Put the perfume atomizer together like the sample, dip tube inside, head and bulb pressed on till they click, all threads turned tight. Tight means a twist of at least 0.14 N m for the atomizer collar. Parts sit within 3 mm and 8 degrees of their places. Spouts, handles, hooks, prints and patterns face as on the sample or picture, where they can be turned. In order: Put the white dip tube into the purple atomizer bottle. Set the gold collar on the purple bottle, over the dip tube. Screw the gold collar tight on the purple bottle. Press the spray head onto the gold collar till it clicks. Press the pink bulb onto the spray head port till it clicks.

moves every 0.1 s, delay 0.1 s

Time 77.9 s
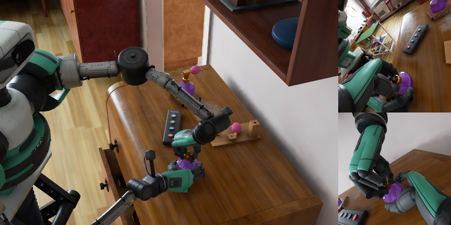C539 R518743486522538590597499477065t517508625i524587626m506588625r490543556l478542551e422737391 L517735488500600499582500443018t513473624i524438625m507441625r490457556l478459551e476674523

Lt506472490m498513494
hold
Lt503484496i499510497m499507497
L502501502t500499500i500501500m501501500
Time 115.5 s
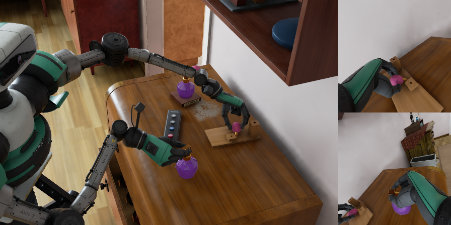C539 R516726487579544542547500412005t515533624i518560626m506545563r490542556l478541551e431733416 L565745539515592463401516498028t515474624i524432625m506430625r490457556l478458551e453686569

L493465493497507501500
L486471482494515502500
L478482469491524503500
L472492459489530504500e507505494
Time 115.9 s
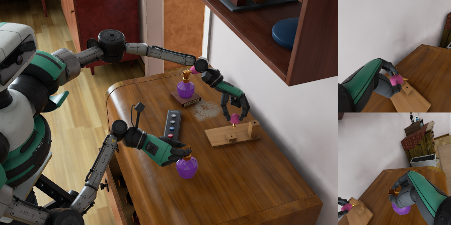C539 R516726487579544542547500412005t515533624i518560626m506545563r490542556l478541551e431733416 L561732534508590456402515513028t515474624i524432625m506430625r490457556l478458551e451683571

L471494455488532503500e512505489
L471494454487533503500e516507483
Rt505519493r500501500l500501500 L470495454487533504500e521512477
L470495455488531504500e520516475
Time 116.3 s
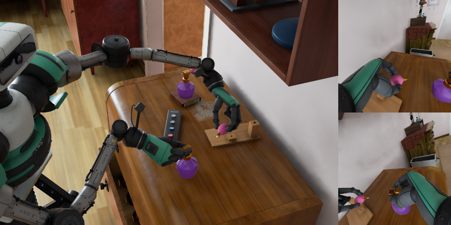C539 R516726487579544542547500412005t515533624i518560626m506545563r490542556l478541551e431732416 L548728515480581444417516553028t515474624i524432625m506430625r490457556l478458551e455687567

L473496459489528504500e518516473
L475498467492521503500e511514481
L478500478495512502500
L483500488
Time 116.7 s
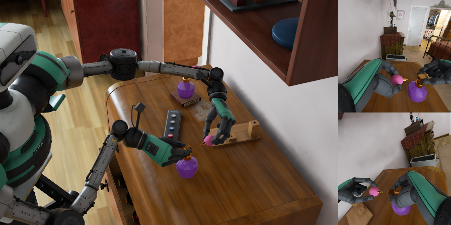C539 R516726486579544542547500412005t516533624i518560626m506545563r490543556l478542551e431733416 L536726500457572445439522576028t515474624i524432625m506430625r490457556l478458551e462694558

hold
L497500499
hold
hold
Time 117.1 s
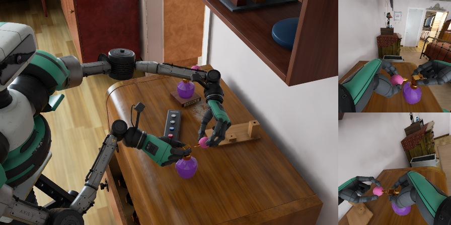C539 R516726487579544542547500412005t516533624i518560626m506545563r490543556l478542551e431733416 L533726498456571445440523577028t515474624i524432625m506430625r490457556l478458551e461695559

Rt505519493 Lt500480494
hold
hold
hold
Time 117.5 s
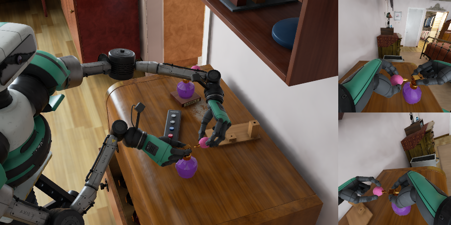C539 R516726487579544542547500412005t516533624i518560626m506545563r490543556l478542551e431733416 L533726498456571445440523577028t515474624i524432625m506430625r490457556l478458551e461695559

hold
hold
hold
L497500500
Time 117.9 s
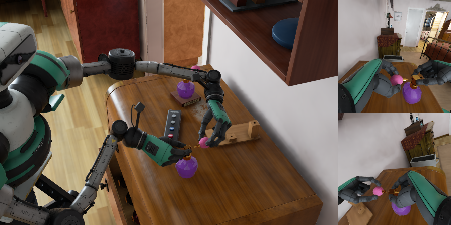C539 R516726487579544542547500412005t516533624i518560626m506545563r490543556l478542551e431733416 L533726498456571445440523577028t515474624i524432625m506430625r490457556l478458551e461695559

L495499501
Rt506519493 L494499500
L494500498
L494500497
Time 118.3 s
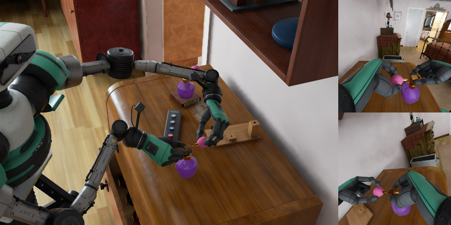C539 R516726487579544542547500412005t517533624i518560626m506545563r490543556l478542551e431733416 L531725498456571445440523577028t515474624i524432625m506430625r490457556l478458551e459695561

L495500497
L496501498
L496501498
L495501498
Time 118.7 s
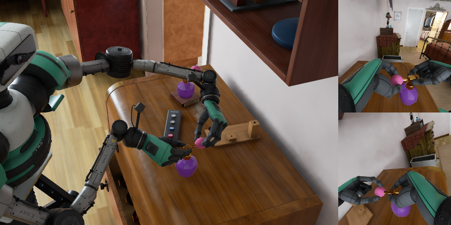C539 R516726487579544542547500412005t518532624i518560626m506545563r490543556l478542551e431733416 L530725497456571445440523577028t515474624i524432625m506430625r490457556l478458551e458695563

L493501497
L492501496
R500501500 L501501500t503481495i499510497m501513496
hold
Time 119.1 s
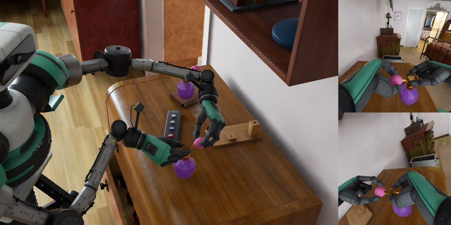C539 R515726486579544542547500412005t517532624i518560626m506545563r490543556l478542551e431733416 L528725496457571445440523576028t512474624i524432625m505429625r490457556l478458551e457694564

hold
hold
hold
hold
L500502500
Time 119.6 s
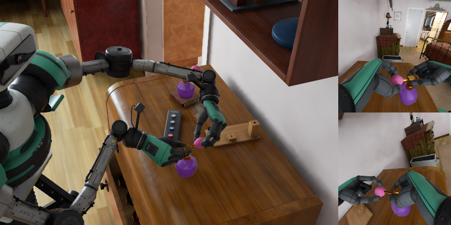C539 R516726487579544542547500412005t518532624i518560626m506545563r490543556l478542551e431733416 L529725497456571445440523577028t515475624i524433625m507430625r490457556l478458551e457695563

L501502500
L500502499
L499501499
L497501499
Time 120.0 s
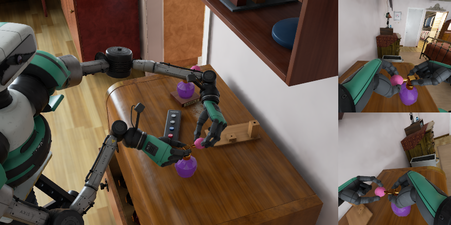C539 R516726487579544542547500412005t518532624i518560626m506545563r490543556l478542551e431733416 L529726496456571445440523577028t515475624i524433625m507430625r490457556l478458551e458695563

L496501498
L496501498
L497501498
L497501498
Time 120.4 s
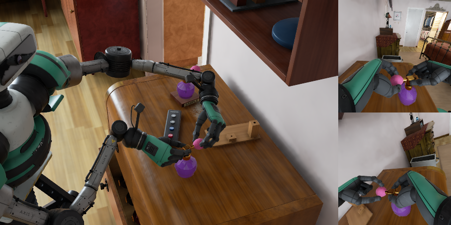C539 R516726487579544542547500412005t518532624i518560626m506545563r490543556l478542551e431733416 L528726496456571445440522577028t515475624i524433625m507430625r490457556l478458551e457695564

L496501498t502480494i498508498m499511496
hold
L497501499
hold
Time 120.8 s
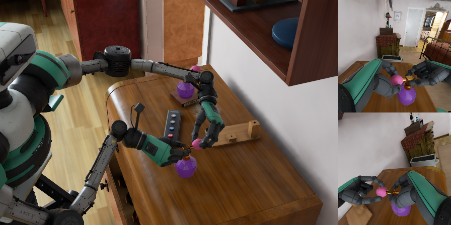C539 R516726486579544542547500412005t518532624i518560626m506545563r490543556l478542551e431733416 L527726495456571445440523577028t515475624i524433625m506431625r490457556l478458551e456695564

hold
R502500502t504523492i502476490 L497502498t503476493i498511497m500513495
R503500503t505532485i505467483e508492501 L494502498t504466487i498516495m500518493l500500501
R504499504t506534484i505466481e511489500 L493501497t505464486i498517494m500519492
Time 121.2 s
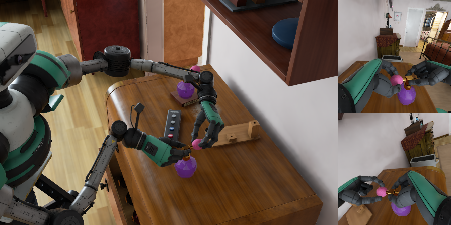C539 R516727487579544542547500412005t518532624i518560626m506545563r490543556l478542551e431733416 L527726495456571445440523577028t515475624i523433625m506431625r490457556l478458551e456695565

R505499504i504465481e510489501 L492502496
Rt508535483i507467482
Rt504535484i507466482 Lt505464485i498516495m500519493
R505501502
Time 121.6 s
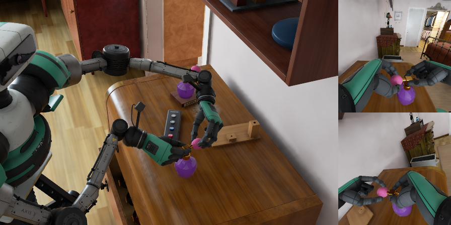C539 R516726487579544542547500412004t515532624i516559625m507545563r490543556l478542551e433730415 L526725496457571444439523576027t513474624i523434625m505430625r490457556l478458551e455694566

hold
hold
R503501500e505495499 L496503495
R501501498e507494495 L499502496
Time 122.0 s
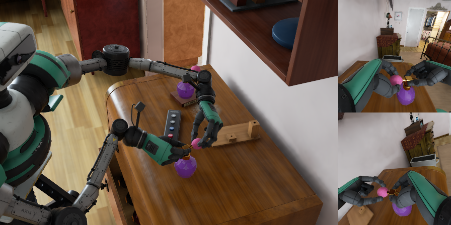C539 R516726487579544542547500412004t514533624i516559625m507545563r490543556l478542551e433730415 L526725496457571444439523576027t513473624i523433625m505430625r490457556l478458551e455694566

R499501497e507493493 L502502497
R498501496e506494493 L503502498
R498501497e504495496 L503501500500501500500
hold
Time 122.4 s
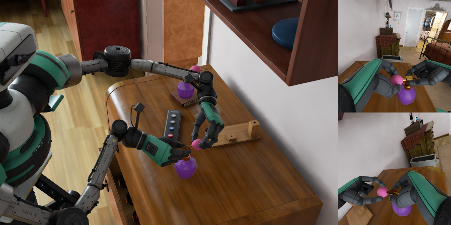C539 R516726486579543542547500412004t515533624i516559625m507545563r490543556l478542551e435728413 L527726495456571445440523577027t515474624i524433625m506431625r490457556l478458551e456695564

hold
hold
R499501500t501519494i503481493 L500500500t501481495i499508498m500509497
R500501500t500499500i500499500e506493499 L499500499t499500500i500501500m500501500
Ri500501500 Lt500501500i500499500m500499500
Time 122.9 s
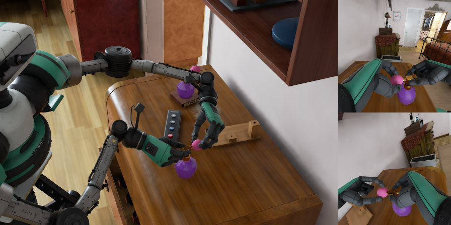C539 R516726486579543543547500412005t515532624i516560625m507545563r490543556l478542551e435728412 L527726495455571445441523577027t515474624i524433625m506431625r490457556l478458551e457695564

Rt500499500i500501500 Lt500501500i500498500m500498500
Rt500499500i500502500 Lt501501500i500497500m500498500
Rt501498500i500502500 Lt500502500i500497500m500497500
Rt500492499i499508499m500500503r500498503l501498502 Lt500509499i500492500m500492499r500502503l501502502
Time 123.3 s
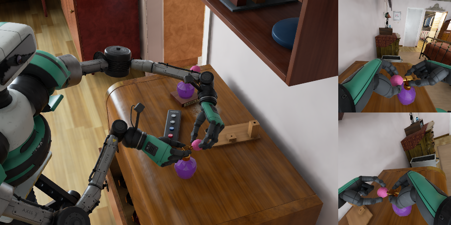C539 R516726486579544543547500412009t515530625i515563626m507545563r490543556l478542551e436727412 L527726495456571445440523577033t515477625i524430625m506428626r490457556l478458551e457695564

R499500499t500488500i499513500m500500505r500497504l500499503e507493497 L501499501t500513499i500487500m500488499r500501503l500501502
R491495495t500489500i500512500m500497506r500498507l501498505e510489490 L504494505t500512500i500487501m500489500r500502506l501502505
R482488490m500499506l500499503e508489485 L508487510t500507500i500493500m500494500r500501504
R476480487m500500506r500500504e502496486 L511479513
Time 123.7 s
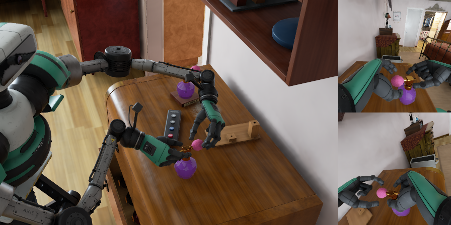C539 R513724485579544543547500412026t515518624i515575626m507543569r490540562l478540555e438725410 L528724496456571445440523577058t515490624i524417626m506416625r490459561l478460555e457695564

R473474486t500499500l500500502e501499489 L512473515r500500502l500500502
R475470487r500500502e503496493 L512470515i500499500r500500502
R480466489m500500501r500500502e506491497 L511467514r500500502l500500502
R485470492l500500502e507490500 L510467511r500500502
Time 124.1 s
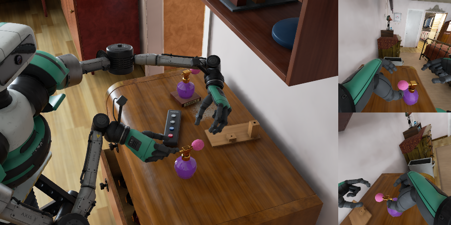C539 R503712479579544543548500412028t515517624i515576626m507544573r490540565l478540557e439724404 L533712502456571445440523577060t515491624i524416625m506415625r490459564l478461558e460691561

R489478494e506491502 L508470509l501500502
R494488497 L506475507
L504481505r500501501
Rl501499501 L502491503
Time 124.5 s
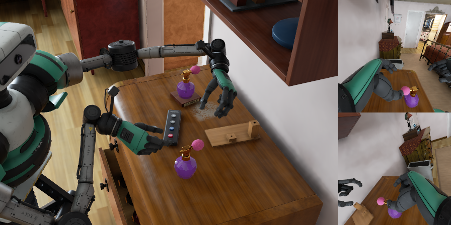C539 R499704477579544543548500412028t515517624i515576626m507544574r490540566l478540559e440722404 L536700506456571445440523577061t515491624i524416625m506415625r490459565l479461560e463685558

hold
R500501500
hold
hold
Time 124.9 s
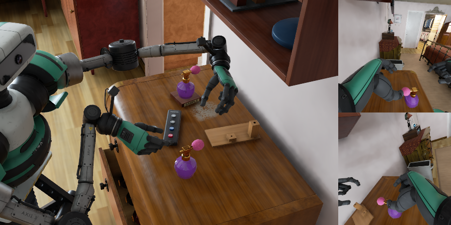C539 R499704477579544543548500412028t515517624i515576626m507544574r490540566l479539560e440722404 L537698507455571445440523577061t515491624i524416625m506415625r490460566l479461560e464684557

hold
hold
hold
hold
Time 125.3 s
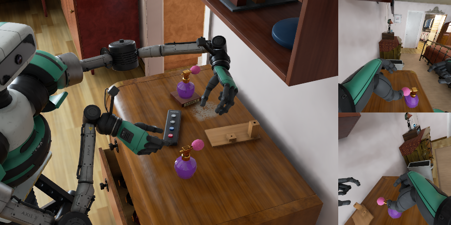C539 R499704477579544543548500412028t515517624i515576626m507544574r490540566l479539560e440722404 L536698507455571445440523577061t515491624i524416625m506415625r490460566l479461560e464684557

hold
hold
hold
hold
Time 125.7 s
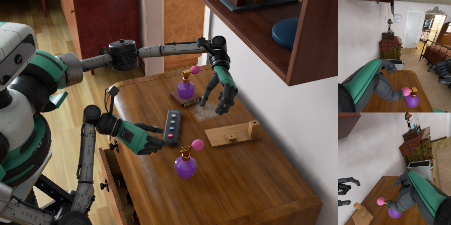C539 R499704477579544543548500412028t515517624i515576626m507544574r490540566l479539560e440722404 L536698507455571445440523577061t515491624i524416625m506415625r490460566l479461560e464684557

done
